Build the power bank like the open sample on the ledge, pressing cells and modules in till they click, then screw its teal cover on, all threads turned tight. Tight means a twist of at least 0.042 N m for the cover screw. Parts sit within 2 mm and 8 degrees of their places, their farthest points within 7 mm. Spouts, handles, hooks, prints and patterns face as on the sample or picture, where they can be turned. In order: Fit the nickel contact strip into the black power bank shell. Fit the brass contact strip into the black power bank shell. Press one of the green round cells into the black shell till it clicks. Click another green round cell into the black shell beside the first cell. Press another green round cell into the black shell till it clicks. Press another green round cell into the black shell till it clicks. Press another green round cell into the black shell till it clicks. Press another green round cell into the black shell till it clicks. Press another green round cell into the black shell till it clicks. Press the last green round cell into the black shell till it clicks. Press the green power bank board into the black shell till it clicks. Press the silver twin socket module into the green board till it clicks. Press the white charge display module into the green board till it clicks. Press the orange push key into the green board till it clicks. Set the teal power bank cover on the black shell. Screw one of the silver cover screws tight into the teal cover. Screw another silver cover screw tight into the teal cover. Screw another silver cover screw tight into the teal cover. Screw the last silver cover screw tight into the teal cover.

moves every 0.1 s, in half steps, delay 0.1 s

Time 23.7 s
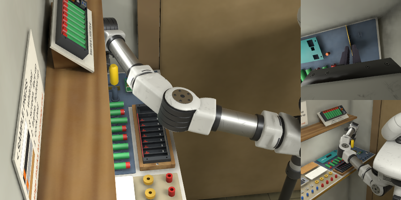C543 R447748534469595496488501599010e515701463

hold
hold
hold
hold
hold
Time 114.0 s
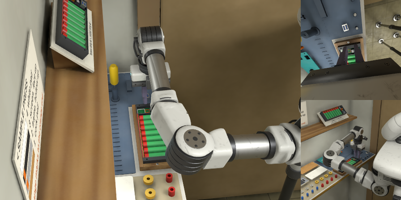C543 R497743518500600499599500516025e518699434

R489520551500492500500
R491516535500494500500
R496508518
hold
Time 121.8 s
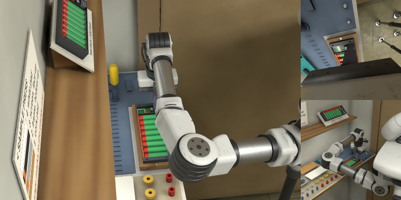C543 R503745509499600499599501512000e521701423

R500522500
R500524500
R500526500
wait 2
R500518500
R500508500500500498530
R497494508502500498500
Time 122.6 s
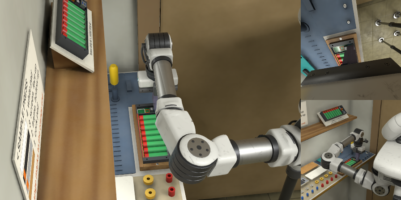C543 R503745509500600499599500512000e521701423

R493484519506502499500
R488480543512504500500
R484488562520506501500
R480498574524506501500
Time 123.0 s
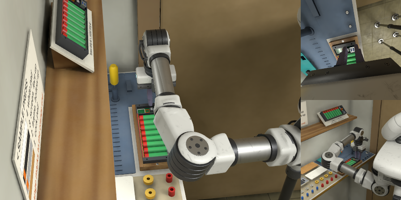C543 R501743515501600505600499510030e520702426

R480506580526506501500
R479508582528506502500
R477508582528506502500e486544532
R477508582528506502500
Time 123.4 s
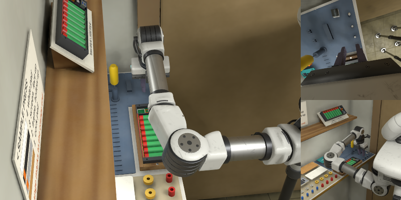C543 R497744532500597524600498505030e517708433

R477508582528506502500
R478508580528506504500
R480508574526506503500
R485506555520504503500
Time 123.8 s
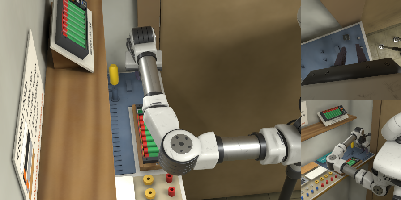C543 R492745549501591542600499500030e514716441

R491504535512502502500
R496502518506502501500
hold
hold
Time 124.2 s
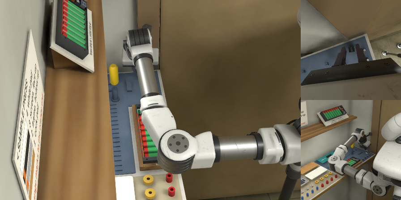C543 R490746556501587549600500498030e514718443

hold
R500502498
R500506500
R500514500
R500518500
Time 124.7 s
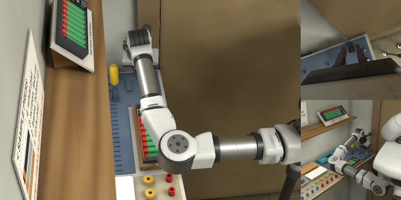C543 R490747555501587549600500498030e514719443

R500514500
R500510500502500500500
hold
hold
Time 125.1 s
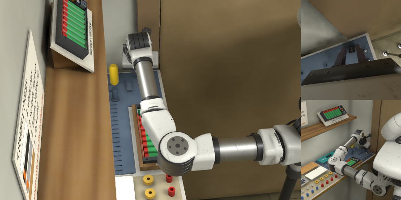C543 R490750555501587550600500498030e514721442

hold
R502500500500500500486
hold
R500500500
hold
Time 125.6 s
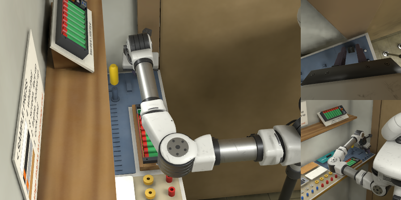C543 R490750555501587550600500498030e514721442

hold
hold
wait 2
R500492500
R500484500
